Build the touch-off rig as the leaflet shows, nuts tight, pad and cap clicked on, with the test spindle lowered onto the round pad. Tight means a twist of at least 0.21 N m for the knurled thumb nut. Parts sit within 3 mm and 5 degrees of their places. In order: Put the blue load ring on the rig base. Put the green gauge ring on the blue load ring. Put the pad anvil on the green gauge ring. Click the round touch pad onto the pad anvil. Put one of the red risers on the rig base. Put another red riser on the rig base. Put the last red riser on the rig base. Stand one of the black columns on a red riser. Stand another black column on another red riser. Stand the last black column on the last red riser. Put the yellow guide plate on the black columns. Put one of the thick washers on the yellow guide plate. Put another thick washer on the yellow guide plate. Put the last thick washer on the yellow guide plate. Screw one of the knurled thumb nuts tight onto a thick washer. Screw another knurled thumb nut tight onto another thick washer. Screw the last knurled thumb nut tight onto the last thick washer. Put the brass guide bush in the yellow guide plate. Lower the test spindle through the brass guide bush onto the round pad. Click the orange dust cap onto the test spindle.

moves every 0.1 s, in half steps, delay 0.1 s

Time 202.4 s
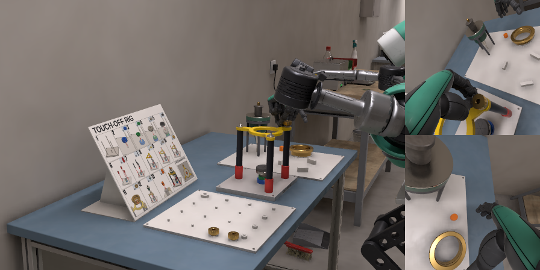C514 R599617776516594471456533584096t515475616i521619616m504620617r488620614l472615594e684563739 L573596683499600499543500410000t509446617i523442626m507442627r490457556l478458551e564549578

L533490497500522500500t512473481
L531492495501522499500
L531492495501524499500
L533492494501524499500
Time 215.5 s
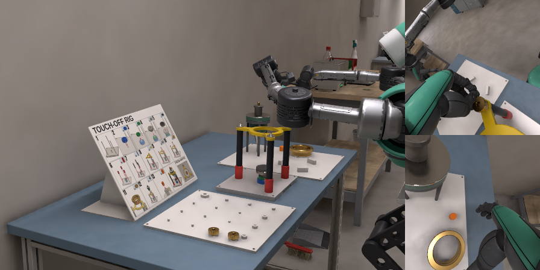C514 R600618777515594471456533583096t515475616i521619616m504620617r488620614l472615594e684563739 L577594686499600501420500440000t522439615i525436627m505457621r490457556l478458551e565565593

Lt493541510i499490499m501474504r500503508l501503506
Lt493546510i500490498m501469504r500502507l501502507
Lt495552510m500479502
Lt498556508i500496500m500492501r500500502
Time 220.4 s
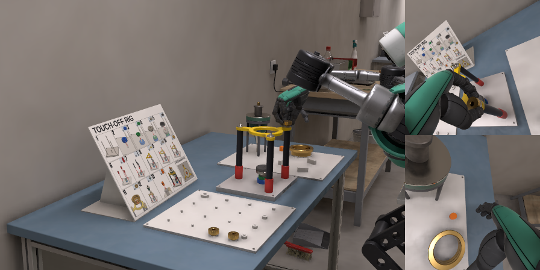C514 R601617776515594471456533584096t515475616i521619616m504620617r488620614l472615594e684563739 L576594684499600500599501487019t519471624i523439625m510435625r491459557l479459552e574541600

L500498494500518500500
L502500493499520499500t499458477r500499499
L500500492499532499500
L500498492500544500500
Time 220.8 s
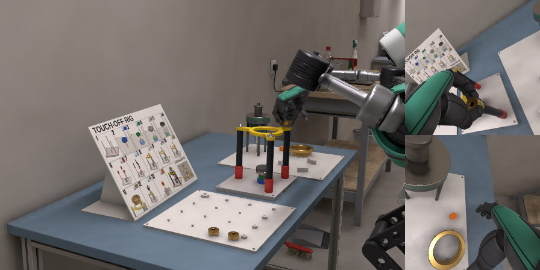C514 R601617776515594471456533584096t515475616i521619616m504620617r488620614l472615594e684563739 L577594685499600500597501475017t521470623i522440625m506436625r490458557l478458551e573541597

L500498492500550500500t496459478r500499499
L502498493500552500500t493459478
L500498494499554499500e482510454
L499498493499554499500t489461479
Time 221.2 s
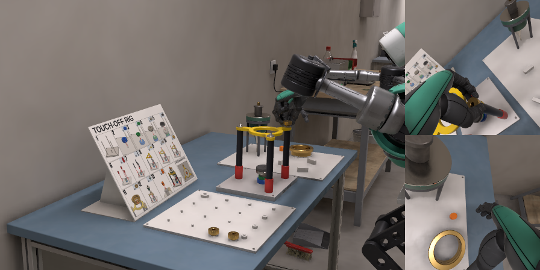C514 R600617776515594471456533584096t515475616i521619616m504620617r488620614l472615594e684563739 L577594685499600500581501441011t525465622i522441624m505437625r490457556l478458551e569543590

L496498487500552500500t496466480
L496500481500552500500t496478487i498519492m499523489
L496498481500552500500m499522489
L499498484500552500500t495478486i497520491
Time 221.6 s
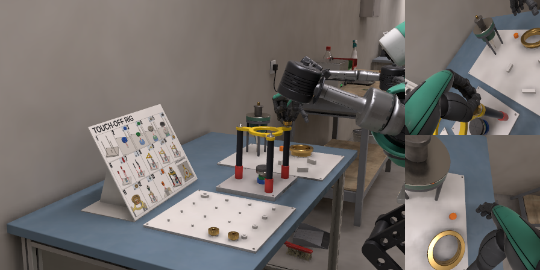C514 R601617777515594471456533583096t515475616i521619616m504620617r488620614l472615594e684563739 L577594686499600500557500418000t527448616i522445623m506442624r490457556l478458551e566547583

L501500483500552500500t494477484i495522490m499522487
L502500482499552499500t494476484i495523490m499522488
L503500483499552499500i493525489e492522483
L503500483500552500500t493477484i493528487
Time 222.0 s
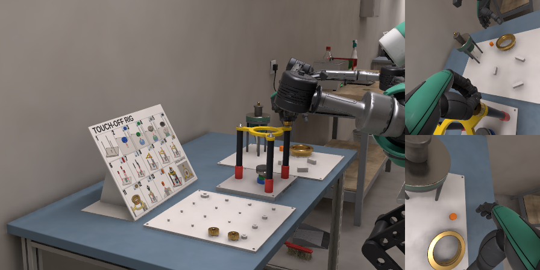C514 R600617777515594471456533583096t515475616i521619616m504620617r488620614l472615594e684563739 L576594686499600500519500402000t530445616i524442626m506447624r490457556l478458551e563553578

L505498482500552500500m498521488
L506498483499552499500t492478485i494529486
L506498483499554499500
L506498480500554500500i494530486m498519488
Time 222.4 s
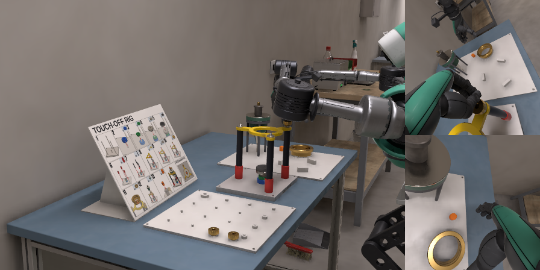C514 R600617777515594471456533583096t515475616i521619616m504620617r488620614l472615594e684564739 L576594686499600500482500402000t531443615i523442626m506451623r490457556l478458551e562558578

L506500480500554500500t492478485
L506498480497552500500i494531485e504514524
L506498480497552500500i494532485m498516489e505512526
L505498479500554500500e506512530
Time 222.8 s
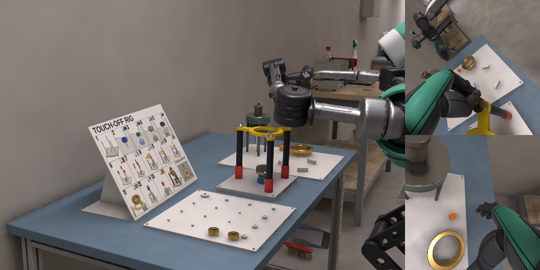C514 R600618777515594471456533583096t515475616i521619616m504620617r488620614l472615594e684564739 L576594686499600501452500412000t531442615i523442627m506455622r490457556l478458551e562563584

L505500479500554500500t492479484i493533484
L504498477499550501500t492479485m498514490
L501500477499534501500m499510492
Lm499506496
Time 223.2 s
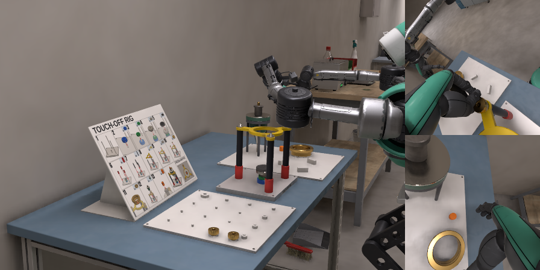C514 R601618777515594471456533583096t515475616i521619616m504620617r488620614l472615594e684563739 L577594687499600501424500435000t531441615i523442627m505464617r490457556l478458551e564565591

Lt491478484
hold
Lt493479485i494528488m500504497
L498496477t490490494i496522491m501494502r500501502l500501501
L496494479t490519506i500500497m501481506r500502507l501502506
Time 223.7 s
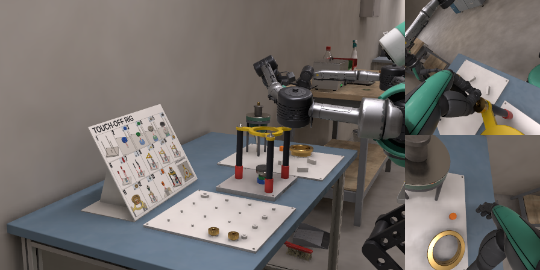C514 R601617777515594471456533583096t515475616i521619616m504620617r488620614l472615594e684563739 L577594687499600502420500440000t532441616i524442628m505465617r490457556l478458551e565566593

Lt485538509i501486498m503462508r500502506l501502505
L499492479t483543510i500484499m502465509l500501503
Lt480552511i500487499m501462511r500500502l500500502
Lt477563512i499494500m501458513r500500502l500500502
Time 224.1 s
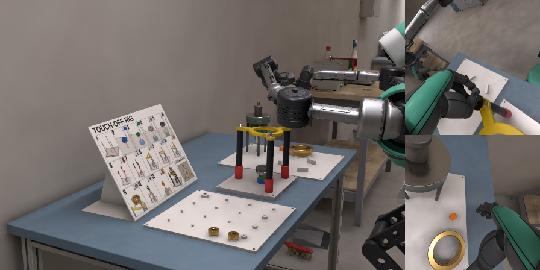C514 R600617777515594471456533583096t515475616i521619616m504620617r488620614l472615594e684563739 L576594686498600501420499440000t532439610i525428626m505458612r490459562l479461556e565566593

Lt475565509m500456510
L490514490499494499500t482546500m500491501r500500502l500500502
L490514501499462499500t496509500m500505500r500500502
L496502504500426500500t507484502m501511500e483484439
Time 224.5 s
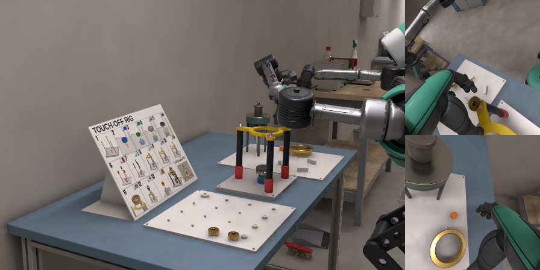C514 R600617775515595471456533584096t515475616i521619616m504620617r488620614l472615594e684563738 L576593683499600501423500436070t505505621i524424626m506415625r490459564l478461558e565565591

L503496500501408501500t510479503
L506494495501404501500t507485501l501500501e495454442
L504494496501404499500m500501500e503444456
L501498499501402499500t501497500
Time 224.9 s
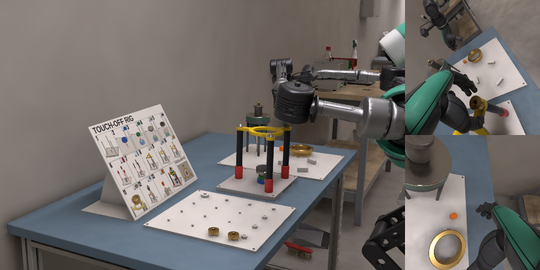C514 R601616776515595471456533584096t515475616i521619616m504620617r488620614l472615594e684564739 L577593684498600499477499403044t514484624i524425626m507424625r490459565l479461559e562560580

L500502503501402499500
L500500503500402500500
L501498501500404500500e523448539
L503498500499404501500
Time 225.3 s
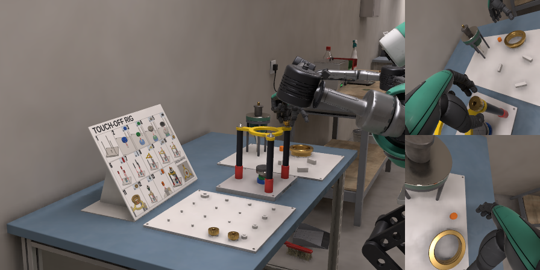C514 R600617776515594471456533584096t515475616i521619616m504620617r488620614l472615594e684563739 L576594684500600499537499407043t515482624i524424626m506425625r490459566l479461560e564549578

L501498499499402501500
L500498500499402501500e539464576
L500498500499402501500
L500498500499402501500
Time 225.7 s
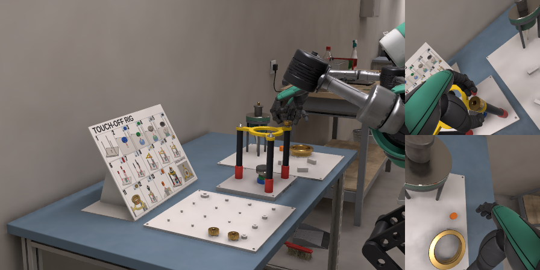C514 R600617776515595471456533584096t515475616i521619616m504620617r488620614l472615594e684564739 L576593684500600500592500460043t515482624i524425626m506425625r490459566l479461560e571540590

L503500500497402500500e547496585
L503500500497408500500
L504500499497440500500e524516549
hold
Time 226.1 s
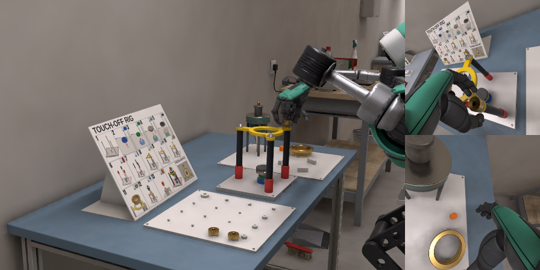C514 R600617776515595471456533584096t515475616i521619616m504620617r488620614l472615594e684563739 L576593684500600500597500525043t515482624i524425626m506425625r490459566l479461560e580539606

L500500497500496500500
hold
hold
L501502501t500498500i500504500m500503500
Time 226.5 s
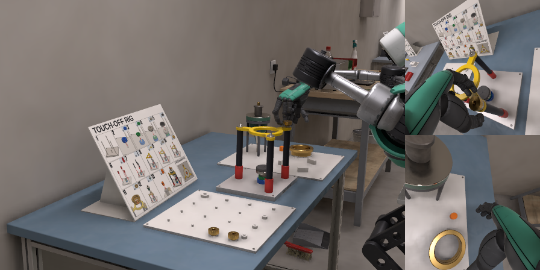C514 R600617776515595471456533584096t515475616i521619616m504620617r488620614l472615594e684563739 L576593683500600500596500529043t515482624i524425626m506425625r490459566l479461560e580541609

L501506501t500495500i500506500m500505500
Li500506500m500505500
Lt500496500i500507500m500505500
Lt500496500i500507500m500505500
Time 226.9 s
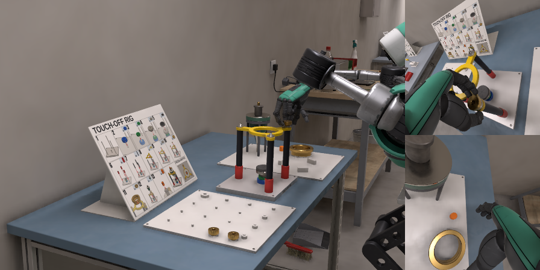C514 R600617776515594471456533584096t515475616i521619616m504620617r488620614l472615594e684563739 L576594684500600500596500529034t515479624i524430626m506429625r490459566l479461560e580541609

Lt500496500i500507500m500505500
Lt500496500i500502499m500505500
Lt500495500m500501500
Lt501491498i499508498m500504498
Lt503473491i498517495m499513494r500500498l500500498
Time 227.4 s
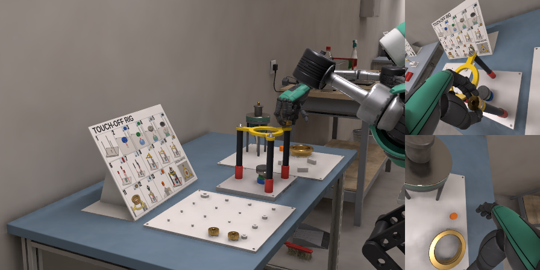C514 R600617776515595471456533584096t515475616i521619616m504620617r488620614l472615594e684563739 L576594684500600500596500529025t515474625i524435626m506434626r490459566l479461560e580541609

Lt505461481i496524491m499520490r500500497
Lt505460480i496524490m499521490l501500497
Lt505459480i495525490m499522490r500500497
Lt506457478i495526489m499523489r500500497l501500497
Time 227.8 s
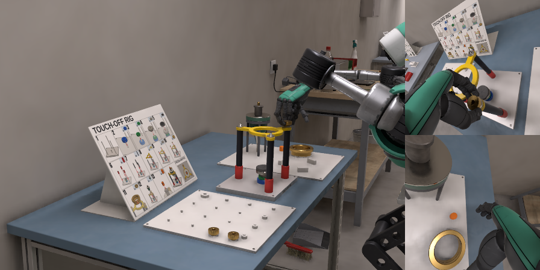C514 R600617776515594471456533584096t515475616i521619616m504620617r488620614l472615594e684563739 L576594684500600500596500529021t515471624i524437626m506435625r490459563l479461558e580541609

L500498497499504499500t506455476i496528488m499524488
L501498499500520500500r500500497l500500498
L501498501500540500500t505454475i493526489l500500498
L500498497500550500500i494526488m506518490r500499497l500500498
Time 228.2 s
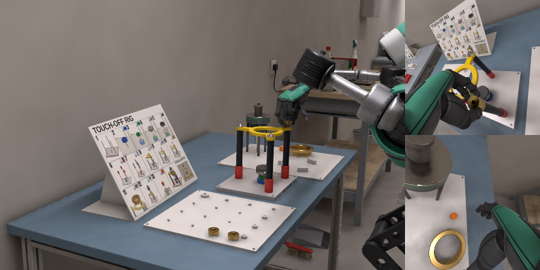C514 R600617776515594471456533584096t515475616i521619616m504620617r488620614l472615594e684563739 L576594684500600499597500524017t516471624i526438626m499439624r491460560l479461555e580541608

L499498499500552500500
L499498501500552500500t501456476i494529486m504519490r499499498l500499498
L501500501499552499500i496528487e480498458
L503500500500552500500
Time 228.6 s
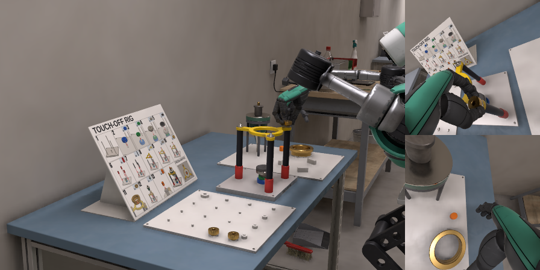C514 R600617776515595471456533584096t515475616i521619616m504620617r488620614l472615594e684563739 L576594684499600499600501493020t522472624i523438626m510436624r491459557l479461553e575541600

L502498496500552500500t496456476i496525489r500499499l500499499
L502498496501552499500
L500498494501552499500t493458476r500498499
L497498491500552500500t492461477i497522489m500523488l500499500
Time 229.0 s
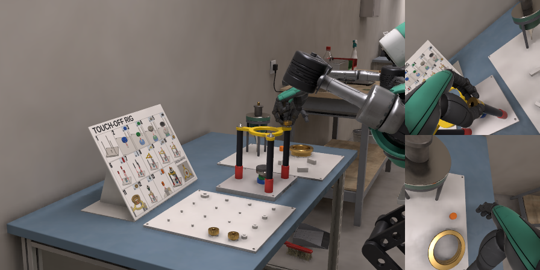C514 R601617776515594471456533584096t515475616i521619616m504620617r488620614l472615594e684564739 L577594685499600500588500452013t524467623i523441625m504437625r490458556l478459551e570542592

L495498486497552500500t497467480m500522489e483512456
L498500483499552499500t496476485i497521490m498523489
L498500483500550500500m495521490
L498500483500550500500i496523490m496521490
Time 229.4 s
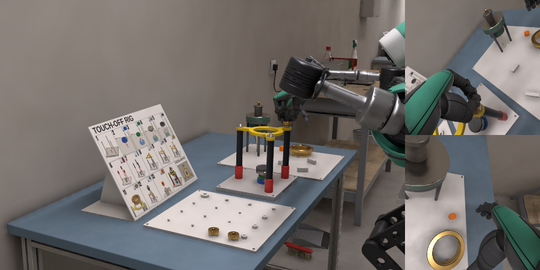C514 R601617777515594471456533583096t515475616i521619616m504620617r488620614l472615594e684563739 L577594686499600499564500423000t527449617i522445624m509441623r490457556l478458551e567545584

L501500483499550499500t495476484i495525488m497522488
L501500483499550499500t494476484i495527487
L501500483499550499500m498521489
L501498483499552499500t494476484i493529486e492524486
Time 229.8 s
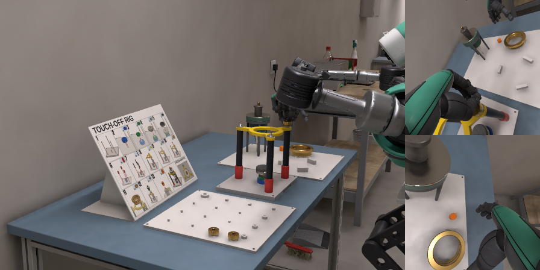C514 R600618777515594471456533583096t515475616i521619616m504620617r488620614l472615594e684563739 L577594686499600500536500407000t528447616i524443626m506444623r490457556l478458551e564551579

L501498483499552499500i493530486m499520489e493522487
L502498482499550499500i492531485m499520488
L502498482499550499500t494477484i492532484
L502498482499552499500i492533484
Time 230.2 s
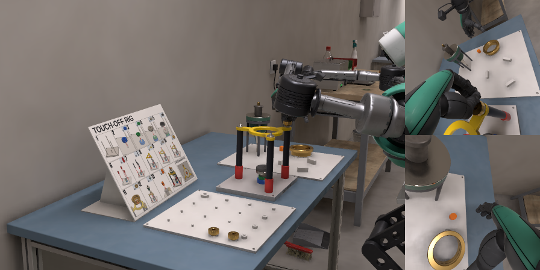C514 R600617777515594471456533583096t515475616i521619616m504620617r488620614l472615594e684563739 L576594686499600500500500400000t529445616i525441627m506448623r490457556l478458551e563556578

L502498482499552499500m499518489
L502500482499552499500i491534484
L501500480499552499500i491535484
L501500480499552499500t495478485i491536484
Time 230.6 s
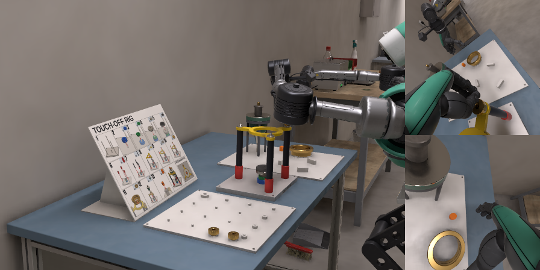C514 R600617777515594471456533583096t515475616i521619616m504620617r488620614l472615594e684563739 L577594686499600501464500407000t528443616i525439628m505451622r490457556l478458551e562562582

L502500479499552499500m499516490e505510528
L499500479497552500500i489538483
L499500479499550501500t496478484
L498500477499532501500i490538482m499514489
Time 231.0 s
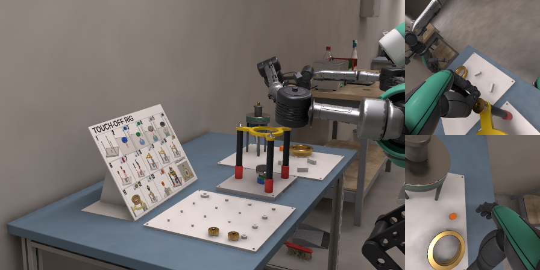C514 R601618777515594471456533583096t515475616i521619616m504620617r488620614l472615594e684564739 L577594687499600501433501426000t526441616i526436629m505455622r490457556l478458551e564565589

L496500479i489538483
Lm499513490
hold
L496498479497500500500t498480485i491534486m499512490
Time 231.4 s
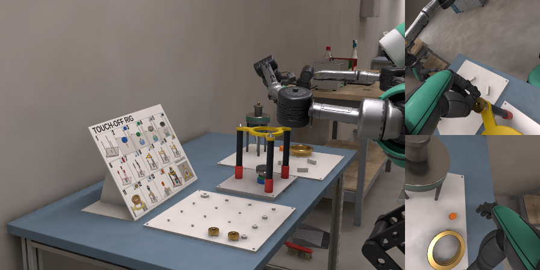C514 R601617777515594471456533583096t515475616i521619616m504620617r488620614l472615594e684564739 L577594687499600502420500440000t524440616i526436628m505457622r490457556l478458551e565565593

L496496479t495492494i494524491m500502495r500501502l500501501
L496494479t492519506i497506496m501483502r500503506l501502505
L496492479t491537509i499490498m501474504r500503509l501503506
Lt490546510i500486499m500470504l501502506
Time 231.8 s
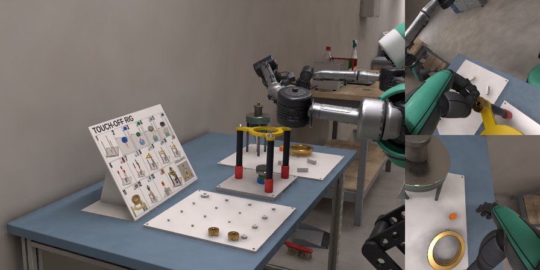C514 R600618777515594471456533583096t515475616i521619616m504620617r488620614l472615594e684564739 L577594686499600501420500440000t524440614i525435628m506454621r490458558l478459552e565565593

Lt493550510i500490499m500479502r500500504
Lt496555508i499496499m500491500r500500502
Lt497559506m500498500l500500502
L474498481500492500500t498559505m500501500l500500501
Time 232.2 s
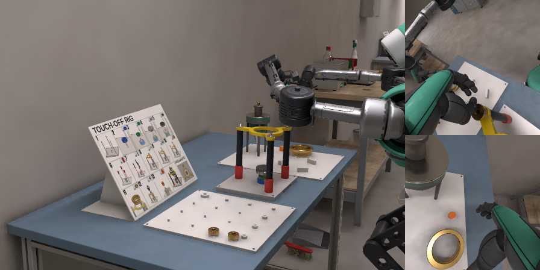C514 R602617777515594471456533584096t515475616i521619616m504620617r488620614l472615594e684564739 L580593686499600501419500441012t516451616i524425626m506423625r490460565l479461558e565565593

L470500479499460501500t498558505
L465502478497422500500t499557504e482480429
L465502475497404500500t500557504
L468502472497400500500t501557504
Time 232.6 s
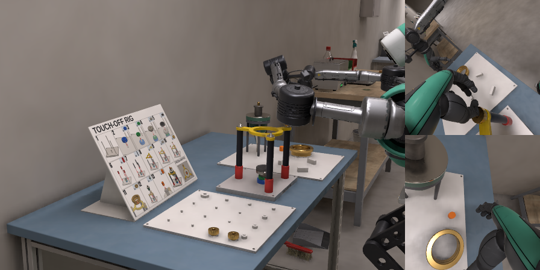C514 R602617777515594470456533583096t515475616i521619616m504620617r488620614l472615594e684564739 L580592687499600501444500417021t518461619i524424626m506424625r490460566l479461559e563564587

L486520483500402497500
L499502501503402500500t499487501e508444473
L507498507500402500500t498474502
L507496504500402500500t498474502
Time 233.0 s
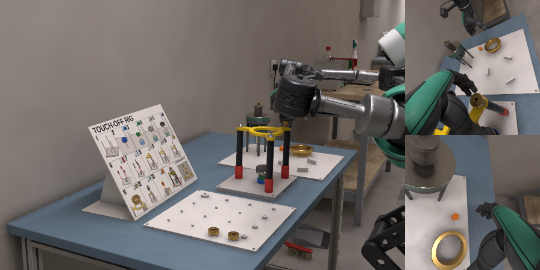C514 R599617775515594471456533584096t515475616i521619616m504620617r488620614l472615594e683564738 L576593683499600500512500401062t516502624i524424626m506424625r490460566l479461559e562554576

L501500499500402500500t499486500e524444538
L497500497499402501500
L499500499499402501500
L501498501499402501500e539464576
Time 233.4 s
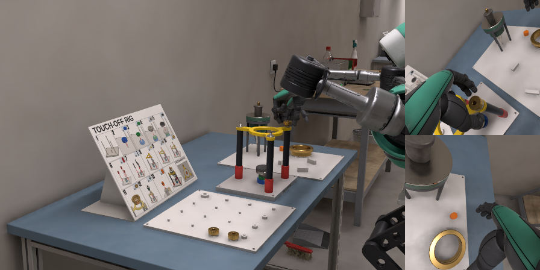C514 R600617776515595471456533584096t515475616i521619616m504620617r488620614l472615594e684564739 L576594683500600500573500432043t515482625i524424626m506424625r490460566l479461559e567543583

L501498501499402501500
L501498499499402501500
L501500499497402500500e547496585
L501500499497408500500e543508578
